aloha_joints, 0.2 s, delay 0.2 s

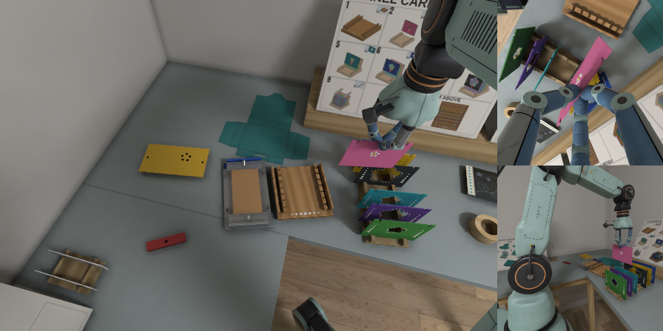R joints 48 3 100 9 70 -12, 292 -299 207, 0 -1 -100, 78 -62 1, 0, tips 0 -9 147, 6 5 146, -6 5 147. Torso joints 155. Base. Camera 168 127 638, 45 -32 -83, -58 -81 0
[0.834, 0.044, 1.741, 0.151, 1.218, -0.201, 0.00, 0.000, -0.009, 0.147, 0.006, 0.005, 0.146, -0.006, 0.005, 0.147, 0.155, 0.000, 0.000, 0.000]

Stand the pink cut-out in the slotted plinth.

[0.620, 0.098, 1.627, 0.121, 1.250, -0.056, 0.00, 0.000, 0.000, 0.142, -0.001, -0.001, 0.141, 0.002, -0.002, 0.141, 0.155, 0.000, 0.000, 0.000]
